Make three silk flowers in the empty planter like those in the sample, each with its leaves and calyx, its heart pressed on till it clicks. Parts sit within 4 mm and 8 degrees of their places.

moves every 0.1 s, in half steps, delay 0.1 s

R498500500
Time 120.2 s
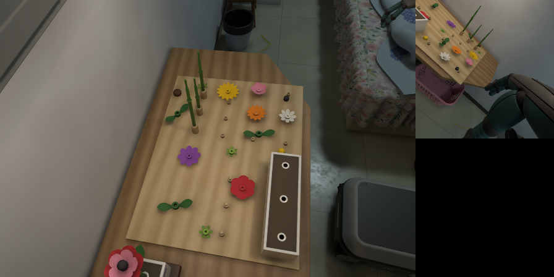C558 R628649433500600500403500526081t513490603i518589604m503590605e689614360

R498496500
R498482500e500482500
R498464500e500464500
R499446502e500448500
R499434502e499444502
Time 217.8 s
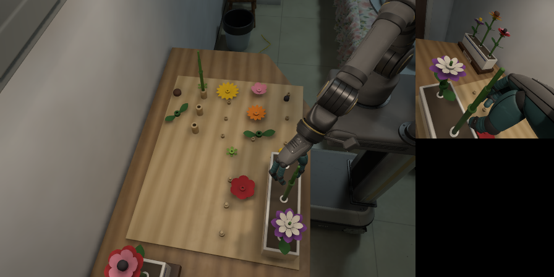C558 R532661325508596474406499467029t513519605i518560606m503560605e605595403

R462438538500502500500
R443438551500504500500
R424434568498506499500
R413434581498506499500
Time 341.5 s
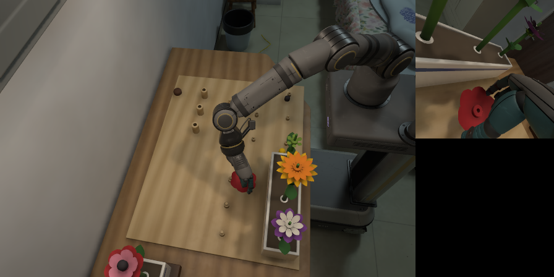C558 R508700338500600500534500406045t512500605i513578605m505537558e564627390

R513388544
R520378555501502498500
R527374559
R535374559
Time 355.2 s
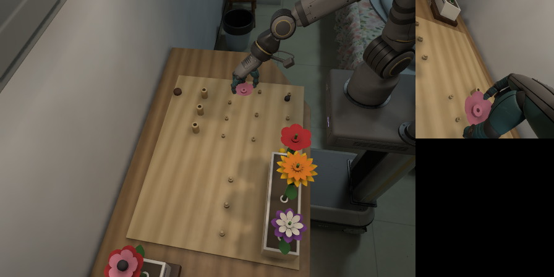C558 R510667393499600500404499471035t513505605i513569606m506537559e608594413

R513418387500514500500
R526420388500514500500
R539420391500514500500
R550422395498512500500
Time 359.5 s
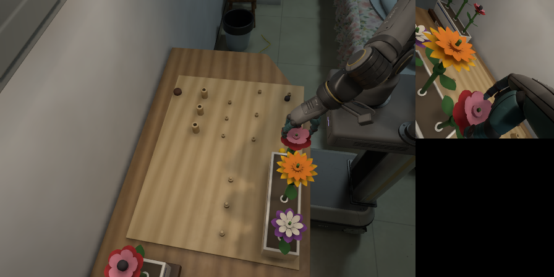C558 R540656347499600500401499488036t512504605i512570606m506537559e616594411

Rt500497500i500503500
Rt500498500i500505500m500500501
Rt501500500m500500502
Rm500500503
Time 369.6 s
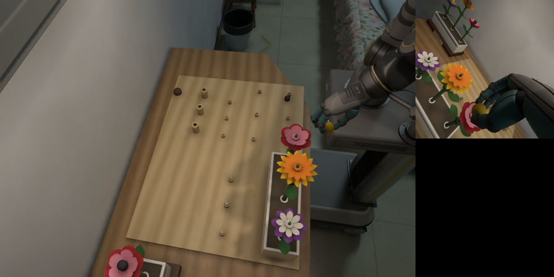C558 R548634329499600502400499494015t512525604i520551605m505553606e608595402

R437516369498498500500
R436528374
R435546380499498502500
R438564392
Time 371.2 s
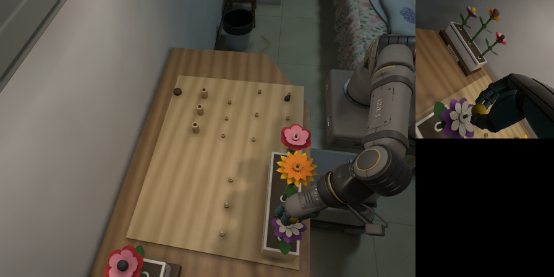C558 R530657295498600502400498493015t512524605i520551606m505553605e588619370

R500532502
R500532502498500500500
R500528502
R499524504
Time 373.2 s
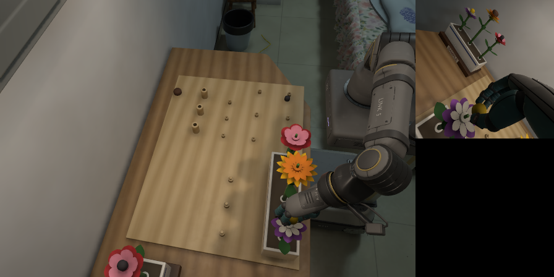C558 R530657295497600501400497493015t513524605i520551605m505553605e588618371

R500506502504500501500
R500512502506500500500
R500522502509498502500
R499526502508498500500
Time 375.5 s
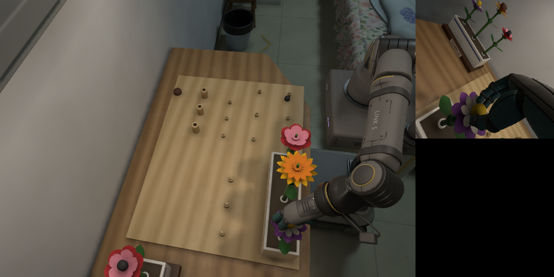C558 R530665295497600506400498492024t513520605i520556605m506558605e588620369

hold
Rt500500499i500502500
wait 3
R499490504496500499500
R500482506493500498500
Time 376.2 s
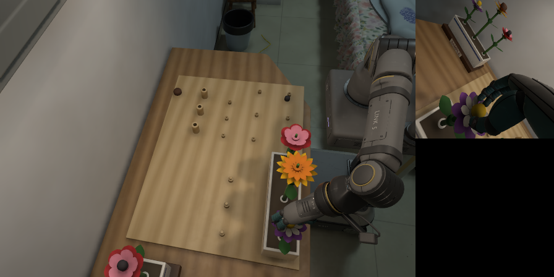C558 R530665295497600506400498492027t513520604i520559605m506559605e588620369

R500474506491500496500
R500474506490500494500
R501482504
hold
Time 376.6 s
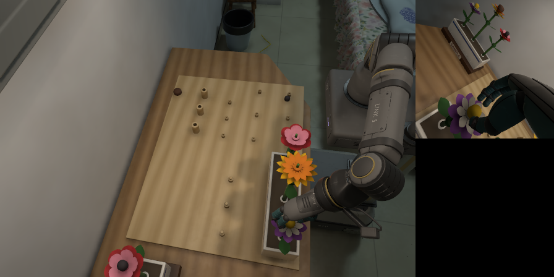C558 R530662295499600501400499492027t513520604i520559605m506559605e588617372

hold
R499498502t500502500i500497500m500497500
Rt500508500i500492500m500491500
Rt500506500i500494500m500495500
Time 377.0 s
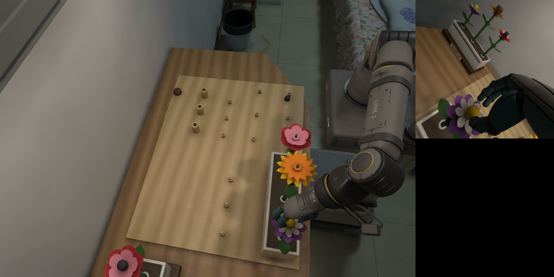C558 R530661295500600501400500492019t513523604i520555605m506554606e588617372

Rt500505499i499498499m500498499
Rt500499500i500498500m500497500
Rt500502500i500496500m500495500
Ri500497500
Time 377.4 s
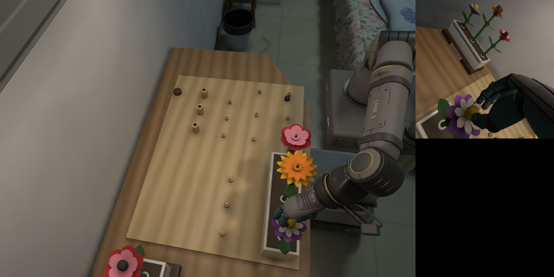C558 R530661295500600501400500492014t513525604i520552605m506551606e588617372

Rt500503501i500496500
Rt500503500
Rt500502500i500499500
Rt500504499i499498499m500497499
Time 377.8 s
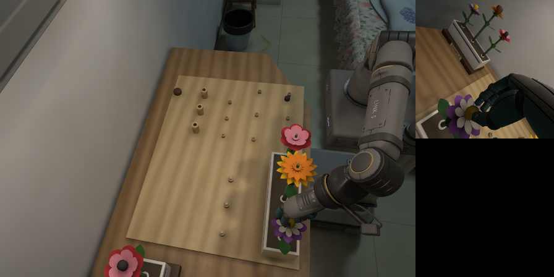C558 R530661295500600501400500492005t513530604i520548605m506547605e588617372

Rt500502500i500499500m500499500
R500500502t500502500i500499500m500499500
R499508502t500505498i500497499m500498499
R499516502t500500501i500500501m500501500
R499522502i500501500
R500526502t500498501
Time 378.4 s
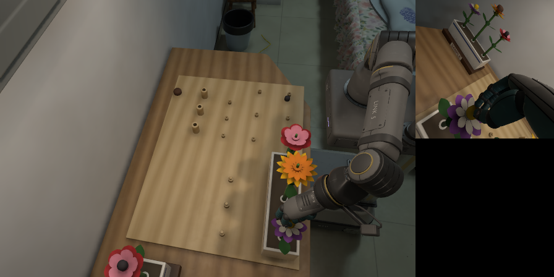C558 R530662295500600500400500492001t513533604i520547605m505545603e588617372

R500532502m500504503
R499536502t500498500m500504503
R498536500t500497500m500505503
R498536500t500497501
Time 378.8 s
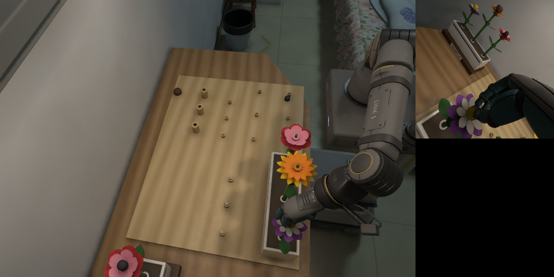C558 R530663295499600499400499492002t513532603i520548605m505545602e588617372

Rm500505504
Rt500501500m500503503
Rt501504499i500498500m500501502
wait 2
R498526500
R498516500
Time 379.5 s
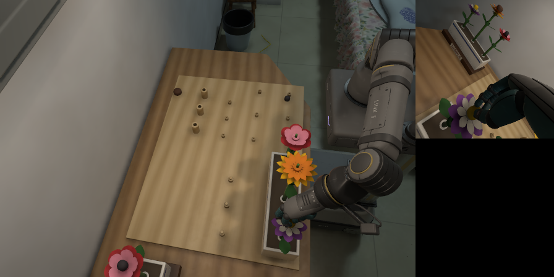C558 R530663295499600500400499492001t513533603i520546605m505545602e588617372

R498506500
R498496500
Rt501500500i500503500m500504502
R499496502t500492501i500509500m500510502
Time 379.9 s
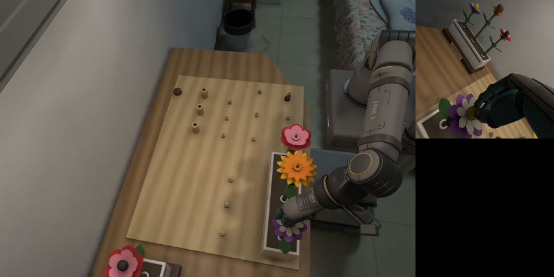C558 R530662295500600501400500492001t513534603i520547605m505547604e588617372

Rt500486502i500512501m500513502
Rt500487501i500510501m500512502
Rt500492500i500506500m501508501
Rm500503500
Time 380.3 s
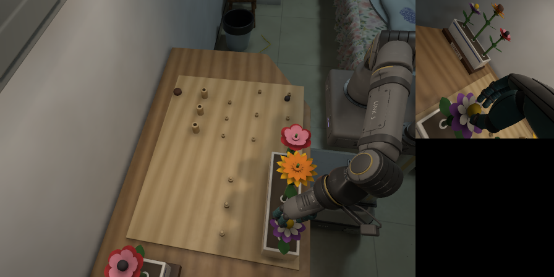C558 R530662295500600501400500492026t513520604i520559605m505560606e588617372

hold
Rm500499500
R498504500
R498510500
R500514500
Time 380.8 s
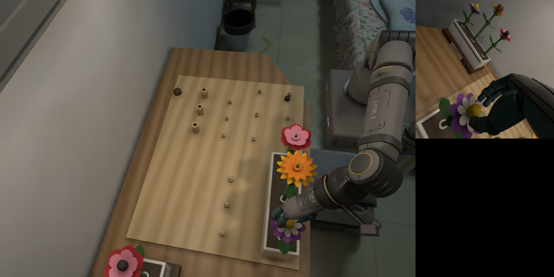C558 R530663295500600501400500492027t513520604i520559605m505559605e588617372

R500514502
R500510502
hold
hold
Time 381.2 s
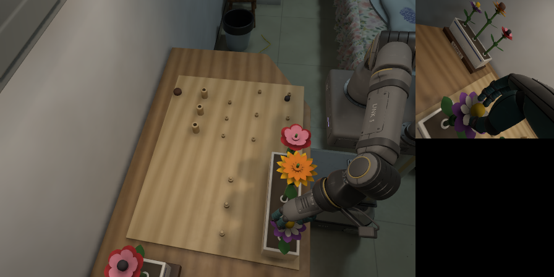C558 R530665295500600501400500492027t513520604i520559605m505559605e588617372

Rt500502500i500498500m500497500
Rt500504500i500496500m500495500
Ri500496500m500495500
Rt500504500i500496500m500494500
Rt500503500i500496500m500494499
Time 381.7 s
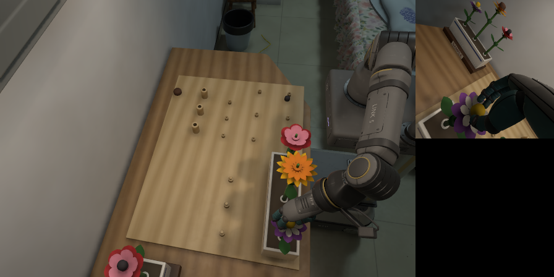C558 R530665295500600501400500492019t513523604i520555605m505554606e588617372

Rt500499500i500496500m500499499
Ri500496500
Ri500495500
Ri500495500
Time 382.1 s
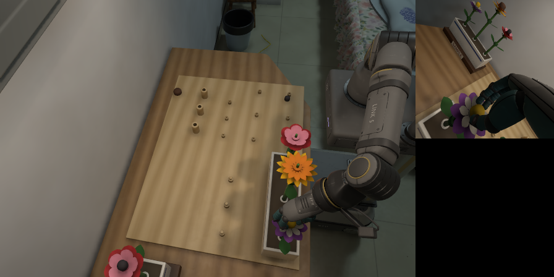C558 R530665295500600501400500492018t513522604i520552605m505553605e588617372

Rt500505499i500499499m500499499
Rt500506499m500498500
R499496502t500507499
R499492502t500505499i499499500
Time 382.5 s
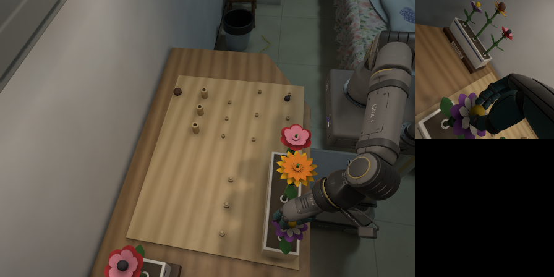C558 R530665295500600501400500492016t513523604i520551605m505553605e588617372

R499490502i499498500
Rm500497499
Ri500497499
hold
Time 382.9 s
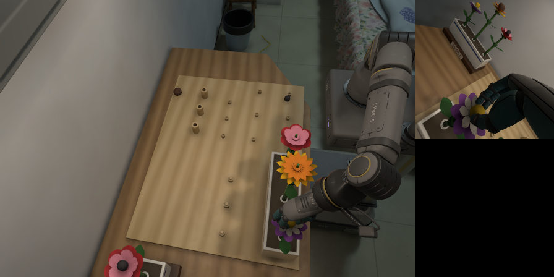C558 R530664295500600501400500492015t513524604i520551605m506553605e588617372

hold
hold
R499504502
R500506502t501503500i500499500
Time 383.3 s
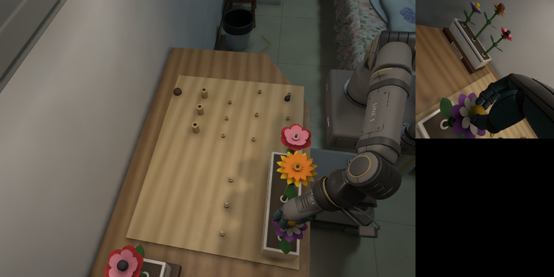C558 R530664295500600501400500492015t513524604i520550605m506553605e588617372

R500508502t500501500m500499500
Rt500499500i500501500m500501500
Rt500499500i500501500m500502500
R499500502t500498500i500502500m500502500
Rt500497500i500503500m500503500
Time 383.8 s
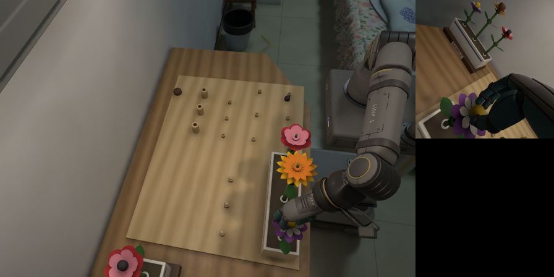C558 R530665295500600501400500492018t513522604i520551605m506554605e588618372

Rt500496500i500504500m500504500
Rt500498500i500506500m500504500
Ri500505500m500503500
hold
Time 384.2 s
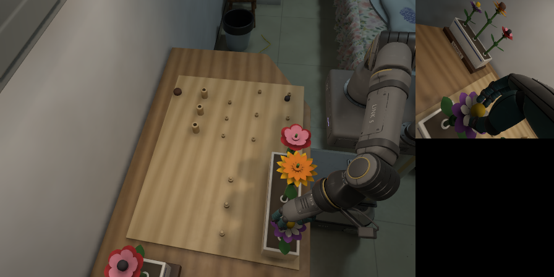C558 R530665295500600501400500492027t513519604i520558605m506559605e588618372

Ri500502500
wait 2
R499484502
R497468505t500498500i499503500m500503500
R486446510t500492500i499508500m500508500
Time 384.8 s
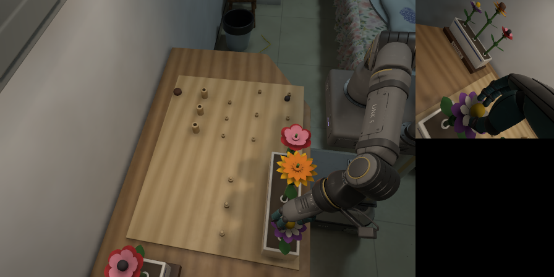C558 R530663295500600501400500492028t513519604i520560605m506560605e588618372

R467434518i500508500m500508500
R433440535500502500500
R404456555500504500500
R386478572500506500500i500501500
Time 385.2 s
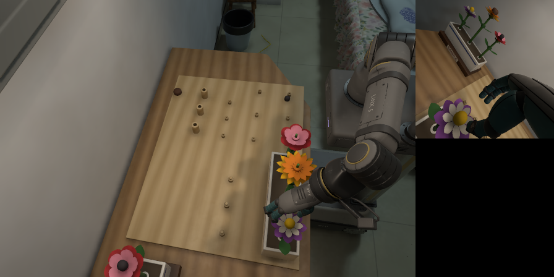C558 R521654300500600501400500493043t513512605i520567605m506567605e585619372

R380494581500506500500
R382508587500508500500
R384516591500508500500
R390520595498508500500
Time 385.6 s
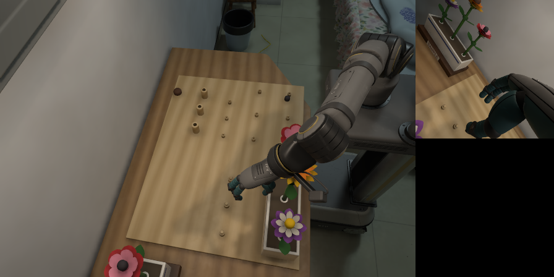C558 R502654314500600501400500497044t513511604i520568605m506568605e577622376

R395526598500508500500
R400528603500508502500
R405532606500508502500
R410534609500508500500
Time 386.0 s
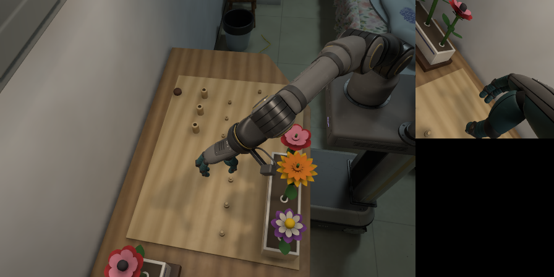C558 R485659330500600501400500501044t513511604i520568605m506568605e570623383

R413536614500508500500
R417538615500508500500
R422538618499508502500
R429540621500508502500
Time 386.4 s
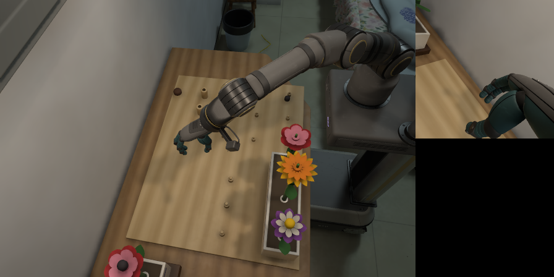C558 R471665349500600501400500506044t513511604i520568605m506568605e565625391

R432540624500510500500
R436540625500510500500
R441542628500510500500
R447544628500508500500
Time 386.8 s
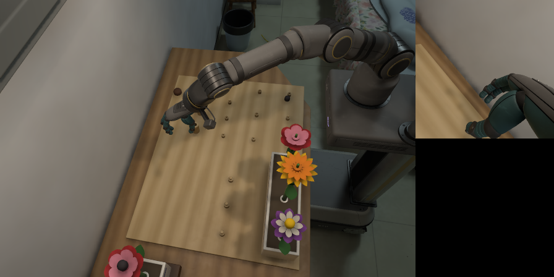C558 R461672370500600500401500511044t513511604i520568605m506568605e560628399

R452544631500508500500
R457546632500508500500
R461546633500508502500
R467546634500508502500
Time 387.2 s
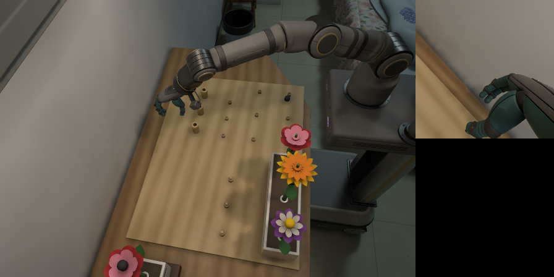C558 R454680392500600501401500516044t513511604i520568605m506568605e556632407

R472546635500508502500
R478548635500506500500
R482550636500506500500
R489552637500506500500
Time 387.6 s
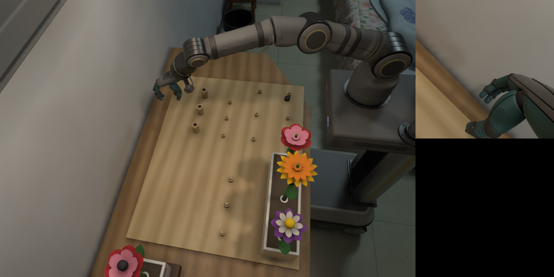C558 R450688414500600501402500519044t513511604i520568605m506568605e554637417

R494552631500506500500
R499552614500506500500
R503548588
R503544553
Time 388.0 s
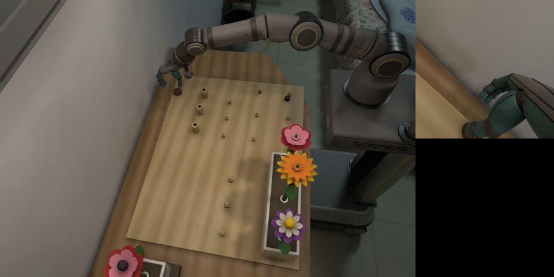C558 R450697434500600500403500523044t513511604i520568605m506568605e554642425

R502538526
R500526508
hold
hold
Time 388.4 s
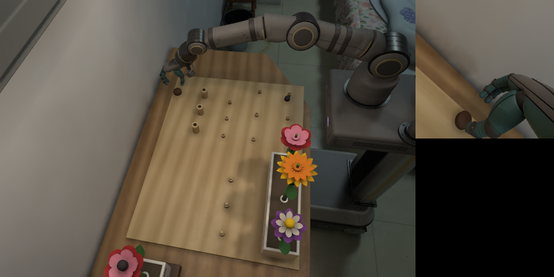C558 R450702437500600500403500523044t513511604i520568605m506568605e553644427

hold
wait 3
R502498500
hold
R502498500
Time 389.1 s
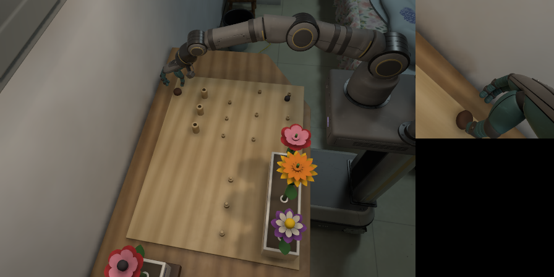C558 R450702437500600501403500523044t513511604i520568605m506568605e553644427

hold
hold
R503512503
R502528508
R503550512
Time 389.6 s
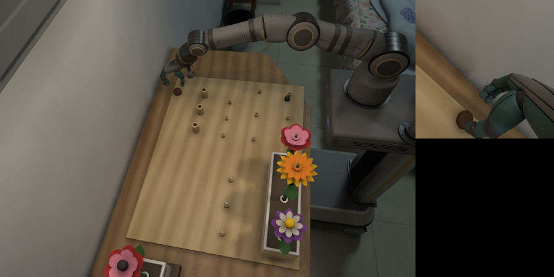C558 R450703437500600501403500523044t513511604i520568605m506568605e553644427

R501560514
R502556510
R501544506
R500526502
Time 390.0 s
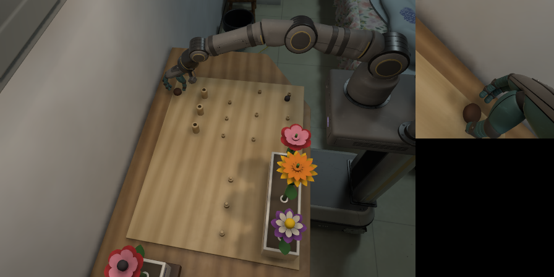C558 R450712439500600500403500523044t513511604i520568605m506568605e553649428

hold
hold
hold
Rt500503500i500497500m500497500
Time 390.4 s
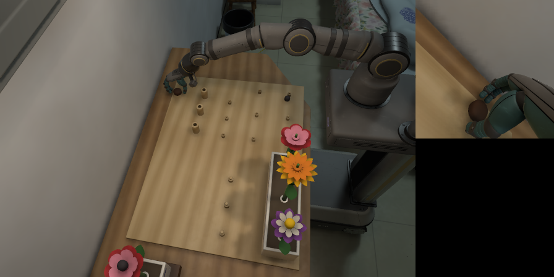C558 R450714439500600501403500523043t513512604i520567605m506567605e552650428

Rt500505500i500495500m500495500
Rt500505500m500495500
Rt500505500i500495500m500495500
Rt500504500i500495500m500495500
Rt500504500i500495500m500495500
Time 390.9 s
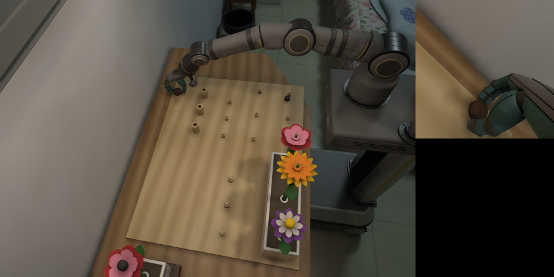C558 R450714439500600501403500523032t513517605i520562605m506561605e552650428

Rt500504500i500495500m500495500
Rt500499500i500495500m500495500
Rt500501500i500499500m500499500
Rt500506499i500499500m500498499
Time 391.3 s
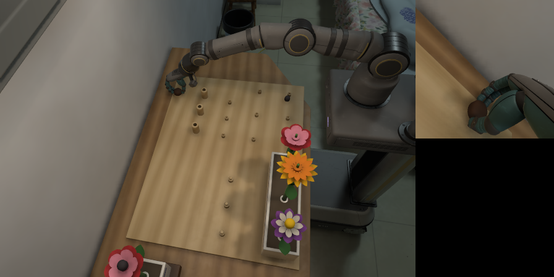C558 R450714439500600501403500523028t513517605i520557605m506557606e552650428

R502498501t501510498
R502490501i499498499
R500480502i499496499m499495499e506490509
R500464502t500507499
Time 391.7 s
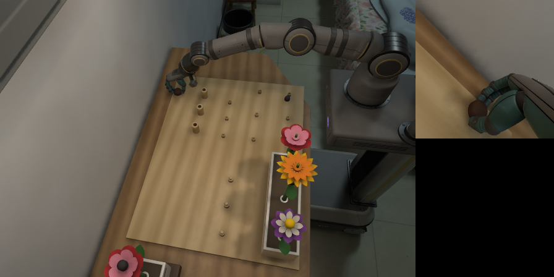C558 R451714439500600501403500523026t513520604i520558605m506558606e553649428

R500454500
R500452500
R500458500
R500472502
